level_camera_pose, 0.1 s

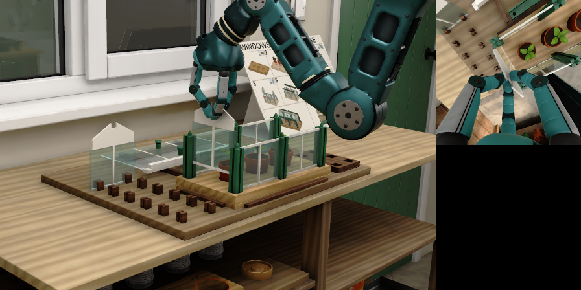R -1 283 1340, -7 99 14, 97 10 -23, 0, tips 0 -6 151, 9 5 153, -6 3 151. Base. Camera 1380, 1 25 97, 100 -3 0
R500571585493599514597510477000t500500500i500500500m500500500 B500500500

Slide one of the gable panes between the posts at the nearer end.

R500577585493599515597511477020t500519488i472483478m525486480
